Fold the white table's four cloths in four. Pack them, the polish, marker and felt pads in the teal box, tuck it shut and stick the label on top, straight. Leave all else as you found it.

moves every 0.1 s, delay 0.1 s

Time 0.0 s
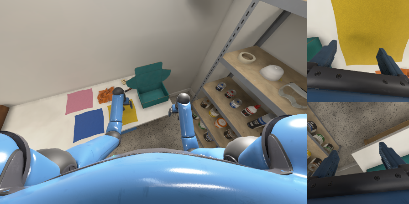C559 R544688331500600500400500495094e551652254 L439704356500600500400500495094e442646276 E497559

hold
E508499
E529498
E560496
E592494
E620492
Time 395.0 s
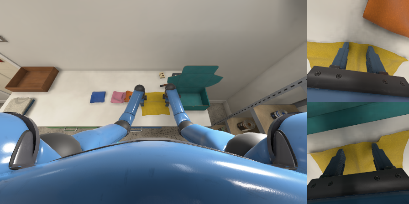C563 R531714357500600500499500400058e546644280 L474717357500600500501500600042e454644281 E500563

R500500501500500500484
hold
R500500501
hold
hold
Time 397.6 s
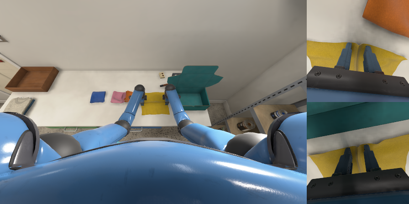C563 R531717358500600500499500400030e546644281 L474717357500600500501500600030e454644282 E500563

hold
R500503499500500500496 L500502500500500500496
hold
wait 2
R500503500500500500497 L500502500500500500496
R500503500499500500497
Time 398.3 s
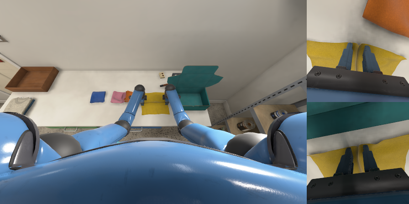C563 R531717358500600501499501400026e546644281 L474717357500600500501500600027e454644281 E500563

hold
R500503500500500500500
hold
hold
R501503499500500500495 L500502500500500500496
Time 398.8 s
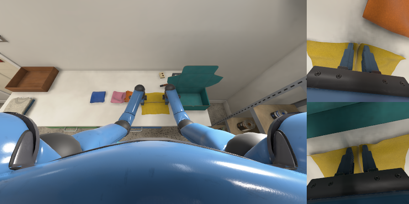C563 R531717358500600500499500400023e546644281 L474717357500600500501500600023e454644281 E500563

hold
hold
hold
R500503499500500500497 L500502500499500500496
hold
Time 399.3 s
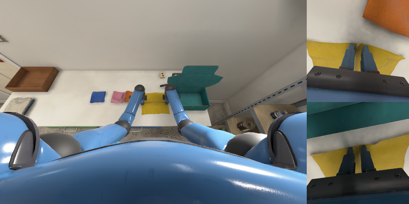C563 R531717358500600500499500400018e546644281 L474717357500600500501500600019e454644281 E500563

hold
R500503500499500500495 L500502499500500500496
hold
hold
hold
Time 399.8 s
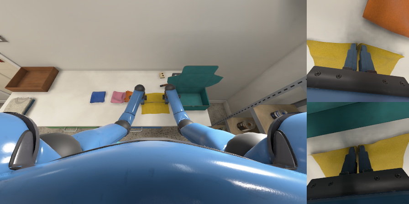C563 R531717358500600500499500400011e546644282 L474717357500600500501500600011e454644282 E500563

R501503499500500500497 L500502500500500500497
R501503499500500500506
hold
hold
R500503499500500500497 L500502500500500500497
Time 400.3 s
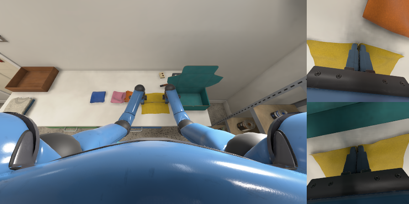C563 R531717358500600500499500400006e546644281 L474717357500600500501500600007e454644282 E500563

hold
L500502500500500500505
R500503499499500500507
hold
hold
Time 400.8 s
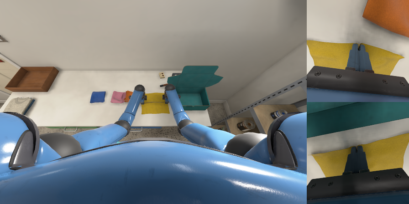C563 R531717358500600500499500400002e546644281 L474717357500600500501500600004e454644281 E500563

hold
hold
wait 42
R501503499500500500495 L500502499499500500495
hold
hold
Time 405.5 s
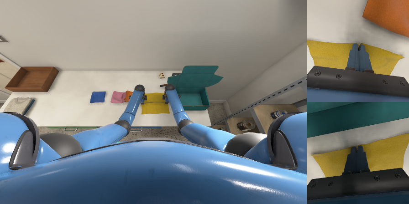C563 R531717358500600500499500400004e546644281 L474717357500600500501500600004e454644282 E500563

hold
hold
R500503499
hold
hold
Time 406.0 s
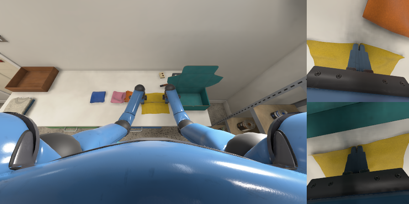C563 R531717358500600501499501400002e546644281 L474717357500600500501500600002e454644282 E500563

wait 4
R500500499 L500499500
R500496499 L500495500
R500491500 L500490500
R500487500 L501488499
R500486499 L501486499
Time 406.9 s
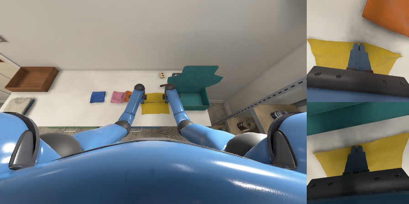C563 R531715358500600500499500400002e546644280 L474714357500600500501500600002e454644280 E500563

R500485499 L500485500
R499482500501500500500 L498483501501500500500
R498480500 L497480501502500500500
R496478499502500500500 L496477501502500500500
R494475499502500500500 L494475501502500500500
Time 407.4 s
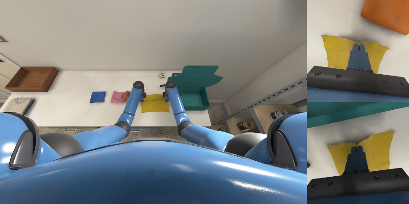C563 R530705358500600502499502400002e546645278 L474705357500600502501498600002e453645279 E500563

R494474499502500500500 L494474501502500500500
R494473500502500500500 L494474502503500500500
R494474500503500500500 L494474502503500500500
R495474501503500500500 L494474501503500500500
R495474501503500500500 L495474501503500500500
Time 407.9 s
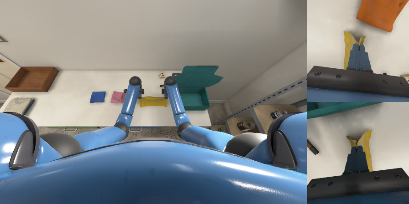C563 R527690358500600507499507400002e545645277 L470690358500600507501493600002e452645277 E500563

R495475502503500500500 L496476501503500500500
R497485501 L497485500
L499495500
R500500500
hold
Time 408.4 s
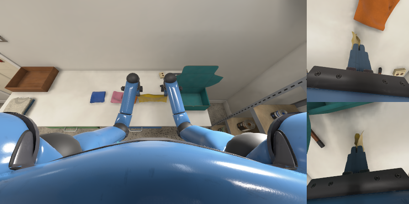C563 R526682358500599510499510401002e544645278 L469682359500599510501490599002e452645277 E500563

hold
hold
hold
hold
hold
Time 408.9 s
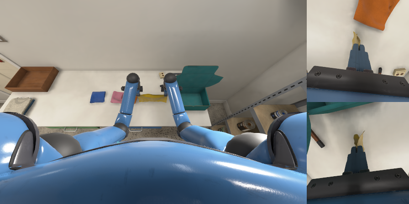C563 R525682358500599510499510401002e544645278 L469682359500599510501490599002e452645278 E500563

hold
hold
hold
hold
hold
